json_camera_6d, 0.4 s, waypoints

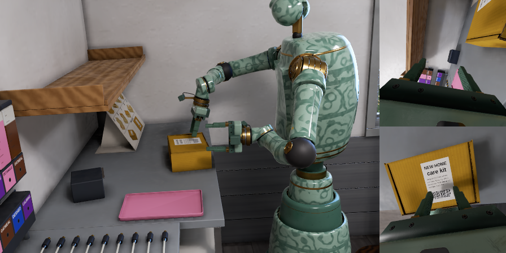R 16 23 1730, -24 94 25, -12 -28 95, 50. L 72 41 1503, -100 3 8, 5 95 30, 80. Base. Camera 648, -6 -95 -29
{"right": {"position": [0.016, 0.023, 1.730], "rotation": [-0.964, -0.193, -0.183, -0.125, -0.281, 0.952], "gripper": 0.050}, "left": {"position": [0.072, 0.041, 1.503], "rotation": [0.070, -0.302, 0.951, 0.052, 0.953, 0.299], "gripper": 0.080}, "base": [0.000, 0.000, 0.000]}

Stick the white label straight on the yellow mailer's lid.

{"right": {"position": [-0.005, -0.034, 1.798], "rotation": [-0.963, -0.201, -0.178, -0.117, -0.284, 0.952], "gripper": 0.073}, "left": {"position": [0.073, 0.040, 1.503], "rotation": [0.066, -0.299, 0.952, 0.054, 0.954, 0.296], "gripper": 0.080}, "base": [0.000, 0.000, -0.001]}
